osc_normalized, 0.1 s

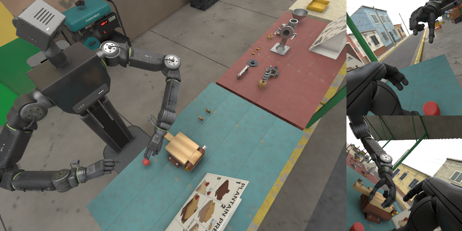R 430 -136 174, 31 59 -74, 35 66 67, 37, tips 13 5 105, 13 73 106, 5 37 62, -8 34 56, -18 33 50. L 479 13 113, -10 -44 -89, -43 83 -36, 46, tips 12 -10 104, 20 -69 105, 5 -68 105, -9 -34 55, -18 -33 50. Base. Camera 833 -83 923, -42 34 -84, 74 67 -9

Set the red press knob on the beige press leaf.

[0.000, 0.000, 0.000, 0.000, 0.000, 0.000, 0.08, 0.000, 0.000, 0.000, 0.000, 0.000, 0.000, 0.000, 0.000, 0.000, 0.000, 0.000, 0.000, 0.000, 0.000, 0.000, -0.019, -0.058, -0.049, 0.166, -0.041, 0.053, -0.14, 0.000, 0.000, 0.000, 0.000, 0.000, 0.000, 0.000, 0.000, 0.000, 0.000, 0.000, 0.000, 0.000, 0.000, 0.000, 0.000, 0.000, 0.000]
